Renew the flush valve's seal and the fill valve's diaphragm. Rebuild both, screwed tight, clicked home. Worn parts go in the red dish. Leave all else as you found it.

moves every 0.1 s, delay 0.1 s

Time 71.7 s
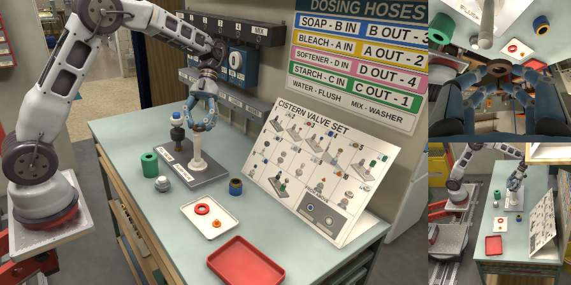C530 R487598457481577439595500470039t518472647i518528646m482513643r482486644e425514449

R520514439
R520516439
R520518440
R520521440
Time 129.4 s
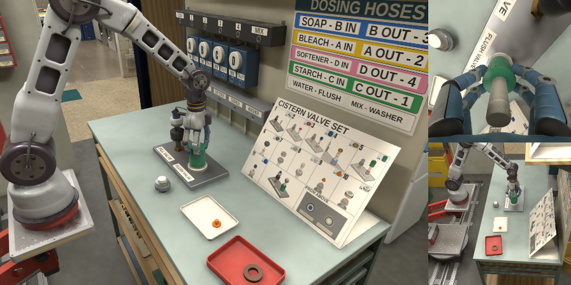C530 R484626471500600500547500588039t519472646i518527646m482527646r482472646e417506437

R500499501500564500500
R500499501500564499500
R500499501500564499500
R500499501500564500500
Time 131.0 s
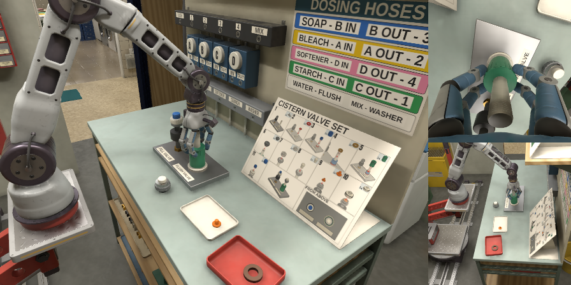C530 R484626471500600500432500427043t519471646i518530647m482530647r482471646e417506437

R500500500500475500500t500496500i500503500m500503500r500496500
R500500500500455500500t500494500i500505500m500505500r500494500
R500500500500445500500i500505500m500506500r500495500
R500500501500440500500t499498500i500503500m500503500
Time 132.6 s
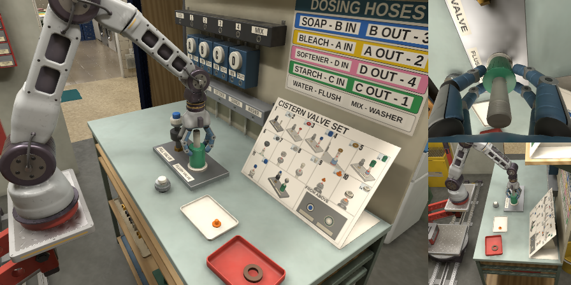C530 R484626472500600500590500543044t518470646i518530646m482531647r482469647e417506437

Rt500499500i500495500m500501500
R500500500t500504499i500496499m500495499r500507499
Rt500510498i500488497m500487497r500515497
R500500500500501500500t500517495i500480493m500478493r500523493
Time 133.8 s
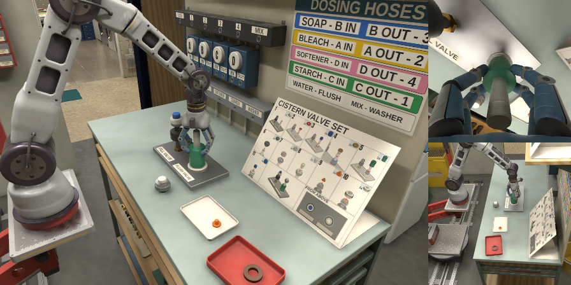C530 R484627471500600500595500468036t520474645i518526646m482527646r482472646e417506437

R500499501500526500500
R500499501500522500500
R500499500500520500500
R500499501500520500500
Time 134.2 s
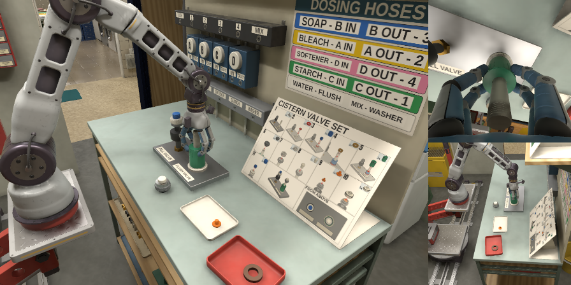C530 R484627471500600500578500437035t520474645i518526646m482527646r482473646e418506437

R500499501500520500500
R500499501500520500500
R500499501500520499500
R500499501500520499500
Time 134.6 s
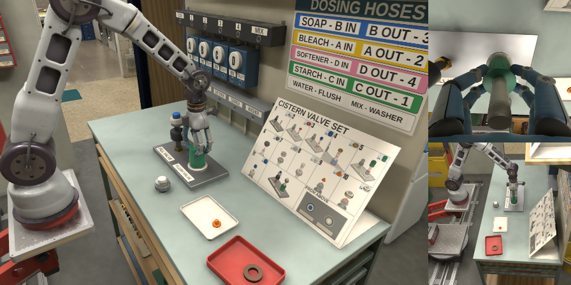C530 R484627471499600500557500418035t520474645i518526646m482527646r482473646e418506437

R500499501501520500500
R500499501501520500500i501451471m501451471r501548473
R500499501500520500500
R500499501500519500500
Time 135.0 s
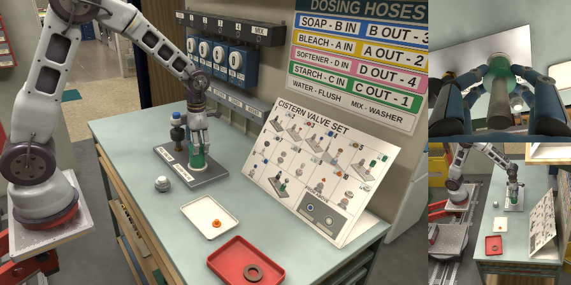C530 R484627471500600500532500405035t520475645i518526646m482527646r482473646e417506437

R500499501500519500500
R500499501500520499500
R500499501500520499500
R500499501500520500500t498534483i501451471m501451471r501548473
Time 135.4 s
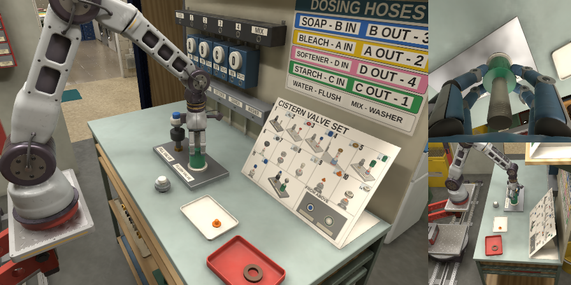C530 R484627471500600500505500400035t520475645i518526646m482527646r482473646e417506437

R500499501500520500500i501451471m501451471r501548473
R500499501500521500500i501451471m501451471r501548473
R500499501500521500500i501451471m501450471r501548473
R500499501500521500500i501451471m501450471r501548473
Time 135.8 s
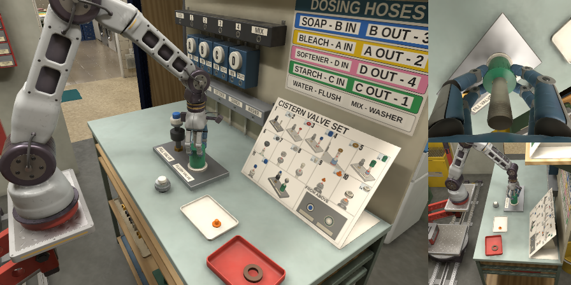C530 R484627471500600500478500402036t519474645i518526646m482527646r482473646e417506437

R500500500500499500500i501452471m501450471r501547473
Rt500535483i501451471m501450470r501547473
Ri501451471m501451471r501547473
Ri501451471m501451471r501547473
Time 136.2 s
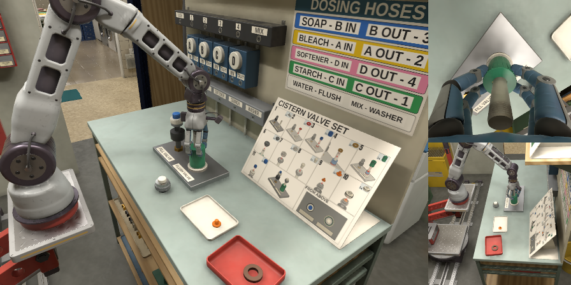C530 R484627471500600500478500403036t519474645i518526646m482527646r482473646e418506437

Ri501451471m501451471r501547473
Rt499530487i501457477m501456477r501542479
Rt499513496i501480494m501480494r501519494
Rt500499500i500500501m500500501r500500501
hold
Ri500500499m500501500r500500499
Rt500500499i500500499r500500499
Rt500499500i500501499m500501499r500499499
Rt500496500i500503500m500503499r500497500
Ri500503500r500497500
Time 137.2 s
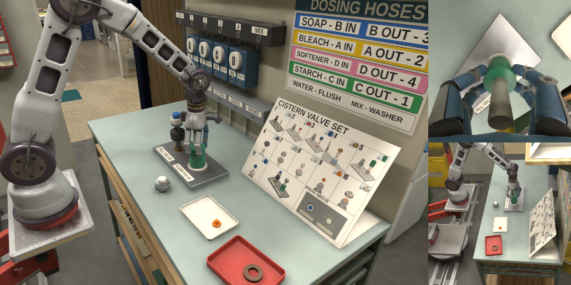C530 R484627471500600500476500403043t519471646i518530646m482531646r482470646e418506437

hold
Ri500502500m500501500
hold
Rt499499501r500499501
hold
Rm500501501
hold
R500498500t500499500i500501501r500499500
R500493500
R500485500500495500500
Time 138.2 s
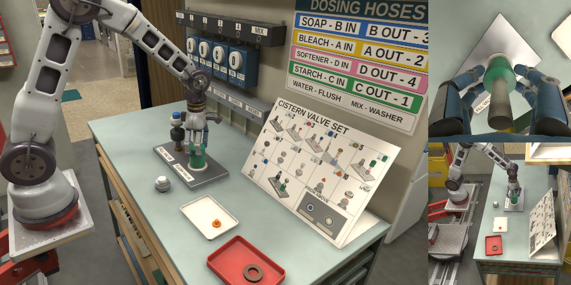C530 R484626471500600500476500403050t518467646i518533646m482534647r482467647e417506437

R500474500500484500500
R500465500500473500500
R500459500500464500500
R500459499500462500500
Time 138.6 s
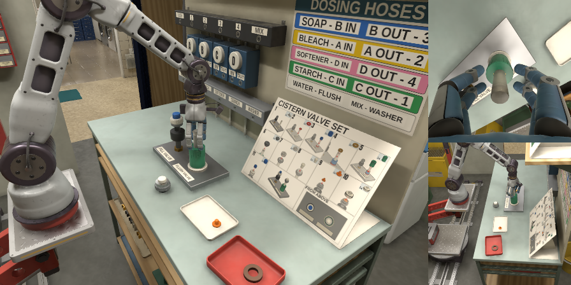C530 R484617471500600500496500400051t518466646i518534647m482534647r482466647e413504435

R497463497500464501500
R490471491500465501500
R480483481500461500500
R469495471500455500500
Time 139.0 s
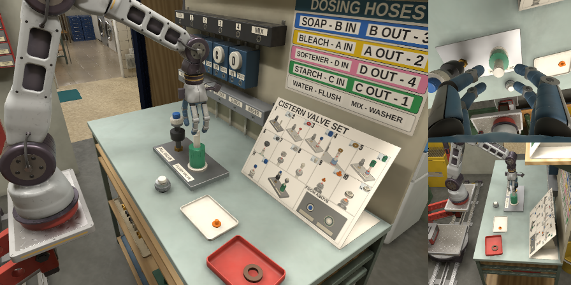C530 R483602470500600500546500411051t518466646i518534647m482534647r482466647e406500431

R463510465500449501500
R461522464500445501500
R463532466500444500500
R468539470500443500500
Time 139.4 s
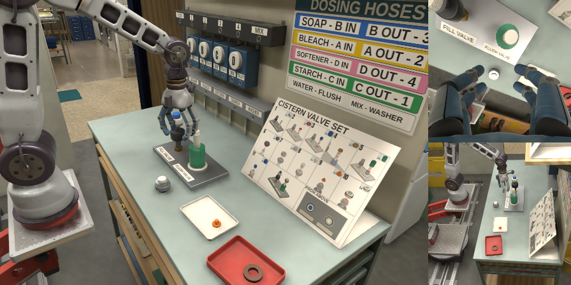C530 R469605457500600500591500460051t518466646i518534647m482534647r482466647e393497424

R474546475499443500500
R480548482499446501500
R487545489500453501500
R493537494500463500500
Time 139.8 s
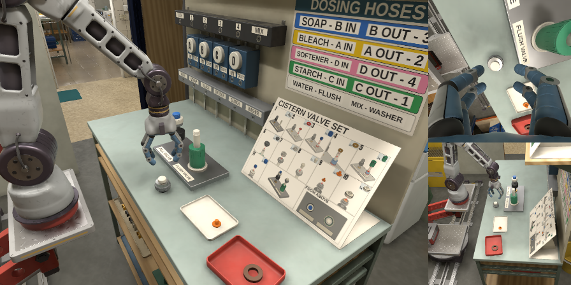C530 R458622446500600500594500535051t518466646i518534647m482534647r482466647e392496422

R497526497500475500500
R499515499500485500500
R500507500500493500500
hold
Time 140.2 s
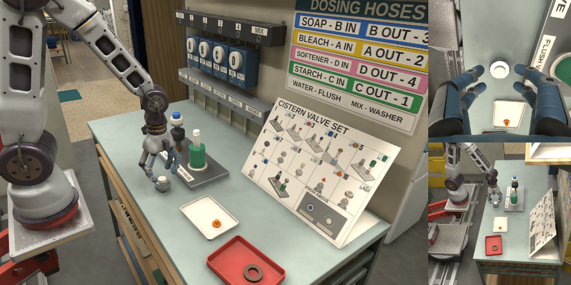C530 R456634445500600500573500568051t518466646i518534647m482534647r482466647e400498425

hold
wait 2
R500505500
R500511500
R500520500
